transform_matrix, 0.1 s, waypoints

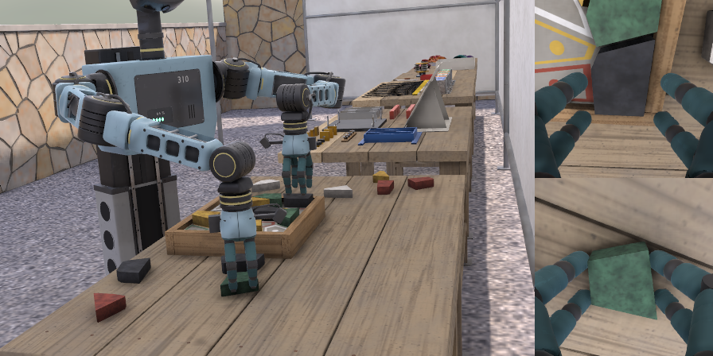R 616 -203 25, 0 0 -100, 80 -60 0, 45, tips 19 -34 131, 19 27 131, -19 34 131, -19 -36 131. L 374 186 91, 0 0 -100, -56 83 0, 57, tips 19 37 131, 19 -36 131, -19 -37 131, -19 35 131. Base. Camera 1558 -927 464, -74 63 -21, 66 75 -7
right matrix: 0.598 0.801 0.000 0.616 0.801 -0.598 -0.001 -0.203 -0.001 0.001 -1.000 0.025; gripper: 0.045; thumb: 0.019 -0.034 0.131; index: 0.019 0.027 0.131; middle: -0.019 0.034 0.131; ring: -0.019 -0.036 0.131
left matrix: -0.827 -0.562 -0.001 0.374 -0.562 0.827 0.001 0.186 0.000 0.001 -1.000 0.091; gripper: 0.057; thumb: 0.019 0.037 0.131; index: 0.019 -0.036 0.131; middle: -0.019 -0.037 0.131; ring: -0.019 0.035 0.131
base: 0.000 0.000 0.000

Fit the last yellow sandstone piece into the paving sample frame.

right matrix: 0.602 0.799 -0.002 0.616 0.799 -0.602 0.001 -0.202 -0.001 -0.002 -1.000 0.026; gripper: 0.029; thumb: 0.019 -0.027 0.130; index: 0.019 0.017 0.128; middle: -0.019 0.024 0.129; ring: -0.019 -0.025 0.129
left matrix: -0.632 -0.775 -0.003 0.349 -0.775 0.632 0.001 0.284 0.001 0.003 -1.000 0.103; gripper: 0.065; thumb: 0.019 0.041 0.132; index: 0.019 -0.041 0.131; middle: -0.019 -0.040 0.131; ring: -0.019 0.040 0.131
